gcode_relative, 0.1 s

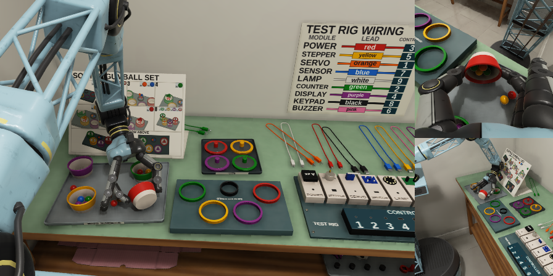R 608 3 55, -67 -46 -58, -58 82 2, 70, tips 0 -49 176, 30 106 172, 0 44 178, -30 106 172. Camera -47 -240 679, 84 7 -54, 9 -100 1

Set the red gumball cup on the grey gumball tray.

G91 G1 X-6.7 Y-5.0 Z0.7 A-1.4 B1.8 C-0.1 S55.1
